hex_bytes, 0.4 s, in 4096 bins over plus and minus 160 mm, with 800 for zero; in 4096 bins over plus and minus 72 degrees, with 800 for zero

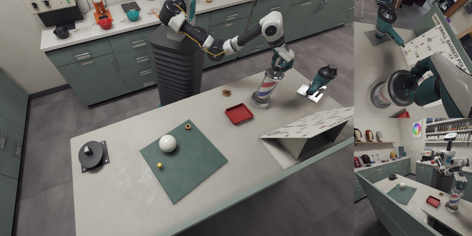R 490 576 691, 0 100 0, 91 0 -41, 21, tips 15 29 125, 23 66 125, 6 65 125, -11 43 56, -22 42 51. Base. Camera 841, -3 82 57, 100 4 0

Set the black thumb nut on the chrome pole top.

7E880D841800800800EF0800800800800800800800800800800800800800800800800800800
